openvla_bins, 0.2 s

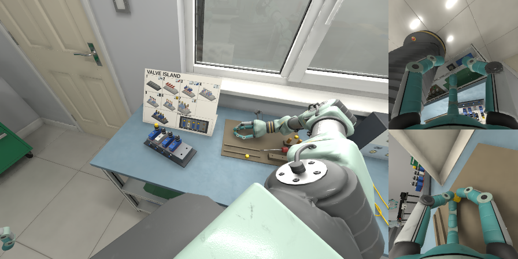R 227 4 821, -90 9 42, 36 71 61, 9, tips 0 -6 146, 15 7 146, -13 6 146. L -455 278 332, 0 70 71, -93 -26 26, 41, tips 0 28 146, 25 -14 147, -25 -15 147. Base. Head -38 46. Camera 1392, 0 -70 -72

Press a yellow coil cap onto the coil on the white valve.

128 128 128 128 128 128 0 128 128 128 128 128 128 128 128 128 128 128 128 128 128 128 75 128 128 128 128 128 128 128 128 128 128 128 128 128 128
